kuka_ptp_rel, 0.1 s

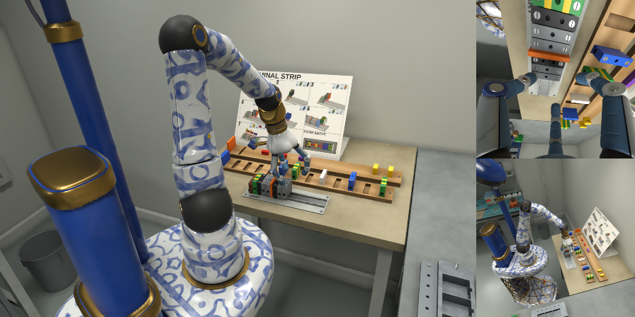R joints -64 19 -50 125 2 39 13, 427 74 81, 13 -20 -97, 99 4 12, 68, tips 0 -42 147, 38 23 147, -34 20 146. Torso joints 480. Base. Camera -259 -495 675, 56 65 -51, 72 -68 -9

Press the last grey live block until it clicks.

PTP_REL {A1 5.33, A2 0.01, A3 3.38, A4 -1.22, A5 4.44, A6 0.85, A7 -7.59}
GRIP(69.1)
SET_index({index_x 0.3, index_y -1.0, index_z 0.0})
